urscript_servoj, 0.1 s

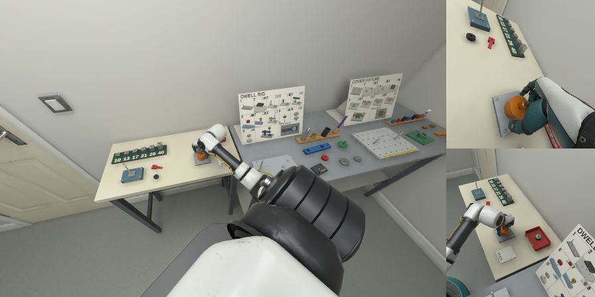R joints 9 27 96 31 -68 -8, 488 -363 46, 0 -1 -100, 98 18 0, 42, tips 15 8 125, 15 86 126, 6 44 74, -10 40 66, -21 39 59. Torso joints 444. Base. Head -47 49. Camera 44 -63 694, 44 -48 -76, -74 -68 0
servoj([0.1492, 0.4690, 1.6840, 0.5492, -1.1809, -0.1349])
rq_move(145)
set_thumb([0.015, 0.008, 0.125])
set_index([0.015, 0.086, 0.126])
set_middle([0.006, 0.044, 0.074])
set_ring([-0.010, 0.040, 0.066])
set_little([-0.021, 0.039, 0.059])
set_torso([0.444])
set_base([0.000, 0.000, 0.0000])
set_head([-0.8266, 0.8531])

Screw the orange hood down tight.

servoj([0.2575, 0.5628, 1.5379, 0.9607, -1.2909, -0.6873])
set_thumb([0.015, 0.007, 0.125])
set_ring([-0.010, 0.040, 0.065])
set_base([0.000, 0.000, 0.0002])
